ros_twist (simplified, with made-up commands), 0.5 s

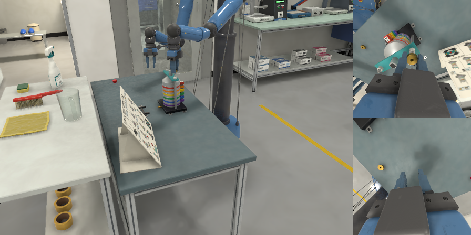R 543 -178 169, 19 15 -97, 62 -79 0, 34. L 715 196 264, 0 0 -100, 95 31 0, 28. Base. Camera 1893 1248 822, -66 -58 -48, -65 76 -2

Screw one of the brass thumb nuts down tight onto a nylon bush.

right_twist: {linear: {x: 0.000, y: 0.000, z: 0.000}, angular: {x: 0.00, y: 0.00, z: 0.00}}
right_gripper: {position: 0.034}
left_twist: {linear: {x: 0.000, y: -0.001, z: -0.022}, angular: {x: 0.00, y: 0.00, z: 0.00}}
left_gripper: {position: 0.021}
cmd_vel: {linear: {x: 0.000, y: 0.000}, angular: {z: 0.000}}
